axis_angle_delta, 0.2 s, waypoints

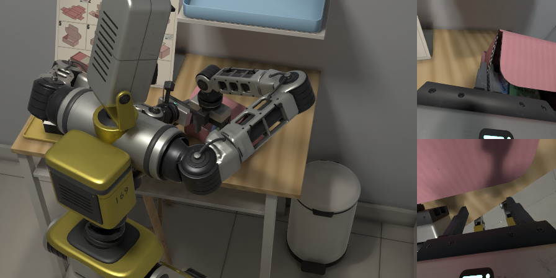R 375 -40 116, -1 0 -100, -9 -100 0, 80. L 485 82 101, 93 -10 -35, -11 -99 -2, 2. Base. Camera -767 -771 1457, 59 38 -71, 53 -85 -1

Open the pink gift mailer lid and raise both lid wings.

right position: 0.0 0.0 0.1; rotation: 0.78 0.19 -0.59 0.6
left position: 0.4 0.0 0.9; rotation: 0.09 1.00 0.00 6.1; gripper: 0.0
base: 0.0 0.0 0.0
